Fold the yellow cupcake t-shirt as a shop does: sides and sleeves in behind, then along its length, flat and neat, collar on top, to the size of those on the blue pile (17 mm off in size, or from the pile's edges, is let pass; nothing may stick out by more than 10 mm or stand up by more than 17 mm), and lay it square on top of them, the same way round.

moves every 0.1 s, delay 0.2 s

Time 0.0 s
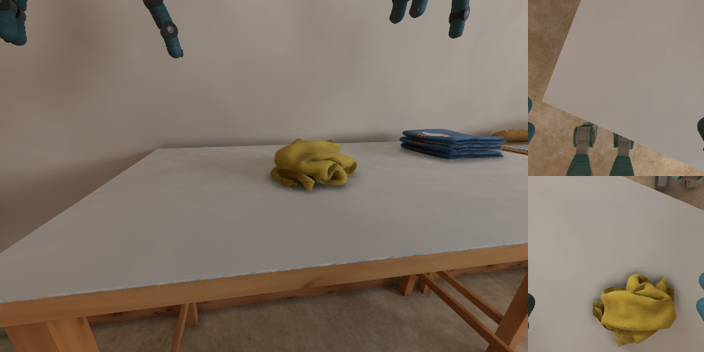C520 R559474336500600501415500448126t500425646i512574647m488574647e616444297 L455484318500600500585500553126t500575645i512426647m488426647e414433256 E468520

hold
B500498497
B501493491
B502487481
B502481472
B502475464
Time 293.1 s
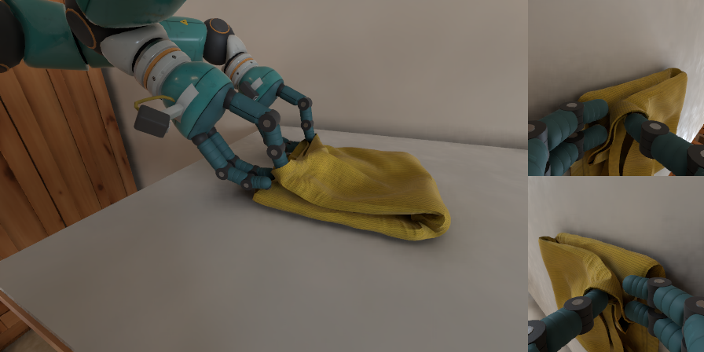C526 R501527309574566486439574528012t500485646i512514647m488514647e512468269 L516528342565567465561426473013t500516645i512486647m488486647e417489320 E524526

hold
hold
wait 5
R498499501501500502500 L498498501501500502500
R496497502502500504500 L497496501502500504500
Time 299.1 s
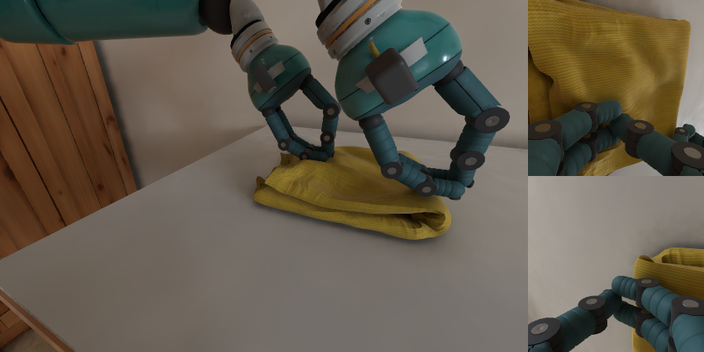C526 R543524294561577480430564532000t500496645i512505646m488504646e566442276 L520527320558577473570436468000t500503644i512497646m488497646e414483320 E524526

R500516500t500510496i500493497m500492497 L500510500
R500514500t500514493i500490495m500489495 L500509500
R500508500 L500506501
R500503500
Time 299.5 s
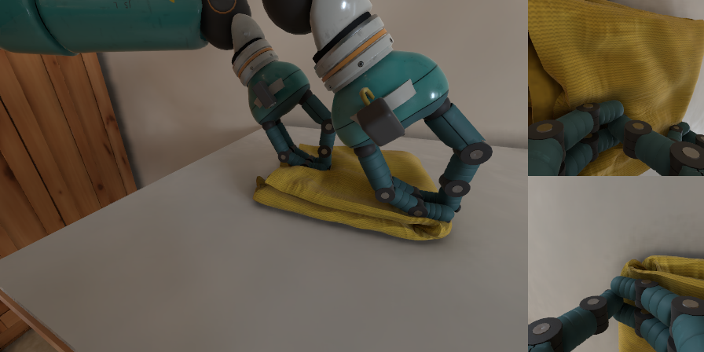C526 R543529294561577480430564532000t500497644i512504646m488504646e566446277 L520530320558577473570436468000t500502644i512497646m488497646e414485320 E524526

L500500500
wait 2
R500501500 L500501500
R500502500 L500503500
L500504500
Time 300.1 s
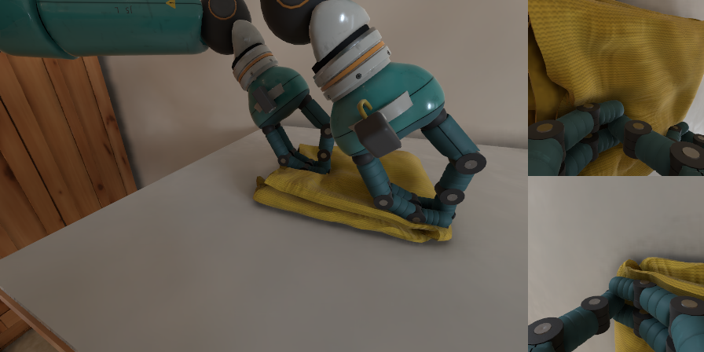C526 R543531294561577480430564532000t500498644i512503645m488503646e566447278 L520531320558577473570436468000t500502644i512498646m488497645e414486320 E524526

R500502500 L500504500
L500503500
R501503500 L500503500
L500504500500500500500
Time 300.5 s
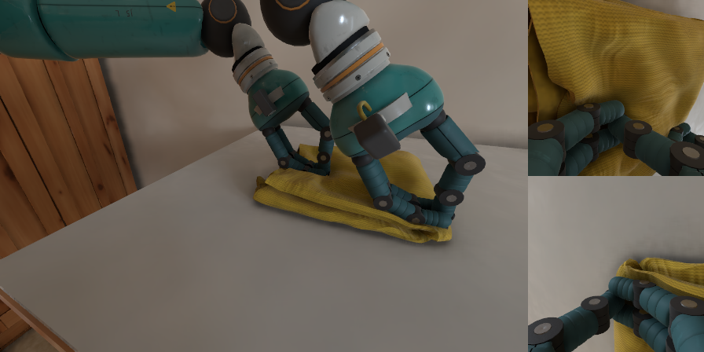C526 R543531294561577480430564532000t500498644i512503645m488503646e566447278 L520532320558577473570436468000t500503644i512498646m488498645e414486319 E524526

hold
hold
L500504500
hold
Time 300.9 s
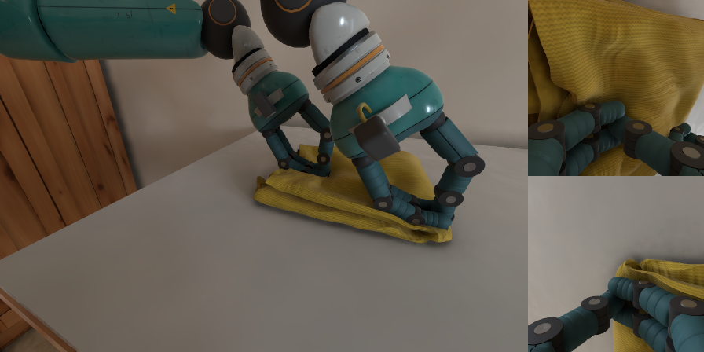C526 R543531294561577480430564532000t500498644i512502645m488502646e566448278 L520533320558577474570436468000t500503644i512499645m488499645e414487319 E524526

hold
R501503500
R501501500 L500501500
R500496500 L500493500
R500491500 L501485500
R500487500 L501479500t500488494
R499485500 L501477501
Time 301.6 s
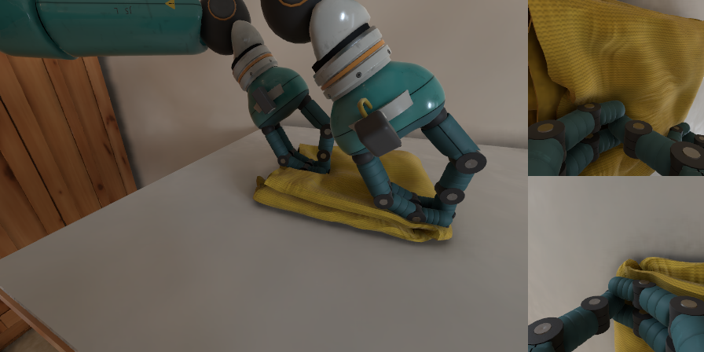C526 R543530294561577480430564532000t500498644i512503645m488502646e566447277 L520531320558577473570436468000t500503644i512498645m488498645e414486319 E524526

R499485501 L503481501
R499486501 L508485501
R497487502 L516489502
R494489502500499499500 L525491503t500491496i500506497m500507497
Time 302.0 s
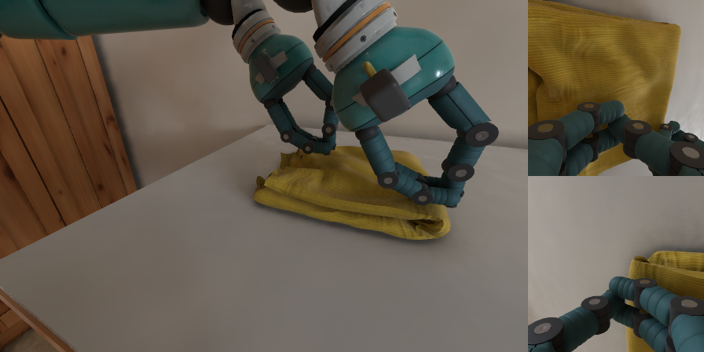C526 R543524294561577480430564532000t500498644i512503645m488503646e566444277 L522522320558577474570436468000t500502644i512498646m488498645e414482321 E524526

R490490504 L532493503t500494497i500504498m500504498
R486491507501499499500t500505498i500497499m500496498e483494501 L535495503t500500499i500499500m500500501
R483493508t500499500i500501501m500500499e475489500 L534498502t500501500i500499500m500499500
R482496508501499499500t500498500i500501501m500501500e475492500 L531499502
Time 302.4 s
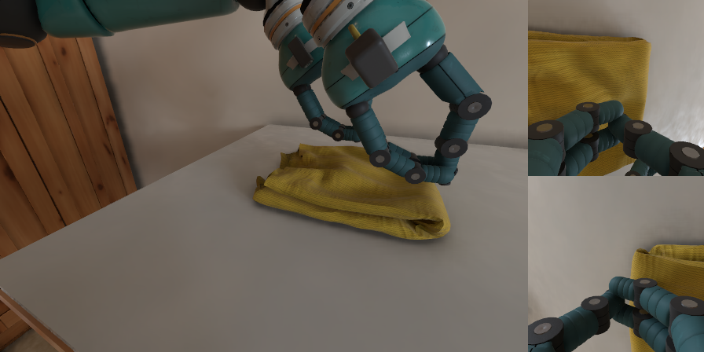C526 R539519295562576481430564531000t500498644i512503645m488503646e564441276 L533518322558577473570436468000t500503644i512497646m488497646e424482324 E524526

R484499507i500501500e480499501 L528501501t500499500i500501500
R487501507t500501500i500500499m500499500e485502501 L526502501m500501500
R489503507t500501500 L524504500
R489504506 L522503500
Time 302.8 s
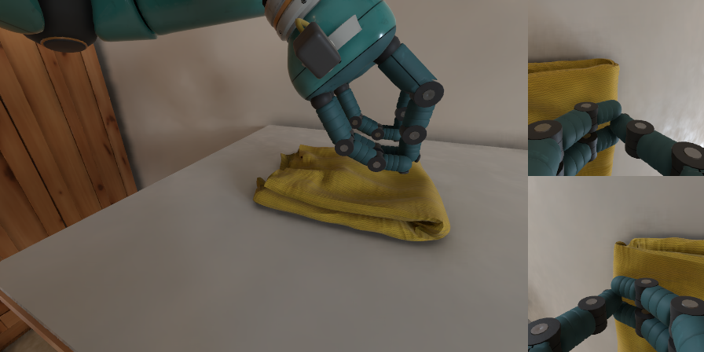C526 R532518299563576483431565531000t500496644i512505646m488504646e553439277 L548518322558577473570436468000t500504644i512496646m488496646e441483326 E524526

R490505505t500501499i500499500 L519505499
R492505505 L515504500
L508502500
hold
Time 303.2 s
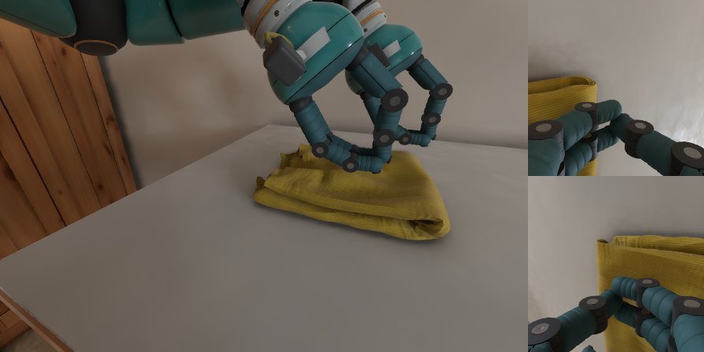C526 R528519301563576482431565531000t500496644i512505646m488504646e549441277 L555520322558577473570436468000t500504645i512496646m488496646e448484326 E524526

hold
hold
R500501500
R500502500 L500502500
R500506500 L500506500
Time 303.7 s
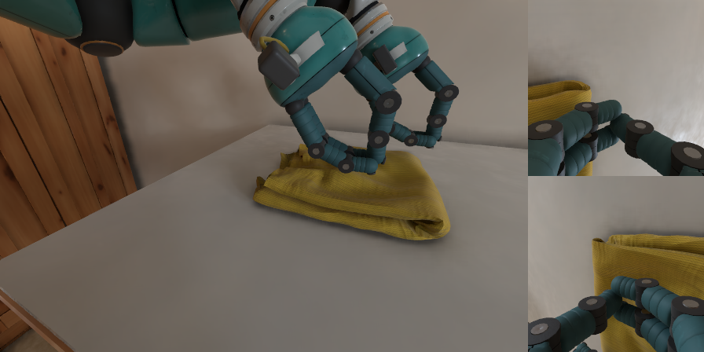C526 R527520302563576483431565531000t500496644i512505646m488504646e548442278 L557520322558577474570436468000t500504645i512496646m488496646e450484326 E524526

R500510501 L501510500
R501513501 L501513500
R501514501 L501514500
R500514501 L501515500
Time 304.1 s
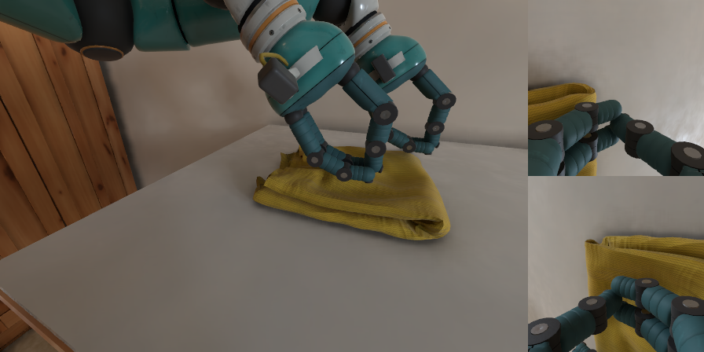C526 R527523302563576483431565531000t500496644i512505646m488504646e548444278 L557523322558577473570436468000t500504645i512496646m488496646e450485326 E524526

R500514501i500499500 L501514500t500495498i500504498m500504498
R500512501t500502500 L501512500t500489495i500509496m500509496
R500509501t500506498i500496498m500495498 L501509500t500487493i500511495m500511495
Rt500511495i500492496m500491496 L500505500
